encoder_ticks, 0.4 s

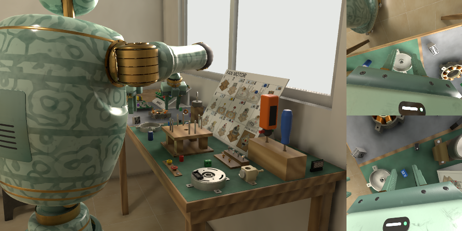R joints 105 12 -104 64 -105 71 -9, 660 -32 96, 24 22 -94, 66 -75 -1, 41. L joints 93 26 -83 93 119 -115 34, 531 100 94, 1 1 -100, 94 33 1, 41. Torso joints 239. Base. Camera -531 -681 389, 85 46 -24, 47 -88 -1
3239,2183,868,2771,857,2856,1944,41,3101,2339,1106,3101,3399,741,2431,41,239,0,0,2048

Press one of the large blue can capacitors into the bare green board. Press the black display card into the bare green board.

3239,2183,868,2770,857,2857,1944,41,3101,2340,1106,3101,3399,741,2430,41,239,-49,-55,2033
